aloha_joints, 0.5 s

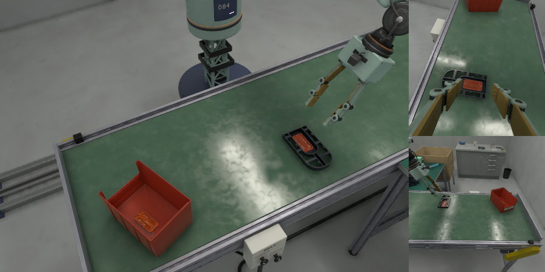R joints -5 59 75 -34 59 115, 944 -75 899, -9 -49 -87, -99 -1 10, 81. Torso joints 166. Base. Camera 1517 -713 1719, -60 24 -76, 43 90 -6
[-0.095, 1.031, 1.313, -0.588, 1.034, 2.000, 0.46, 0.166, 0.000, 0.000, 0.000]

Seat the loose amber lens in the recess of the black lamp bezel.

done
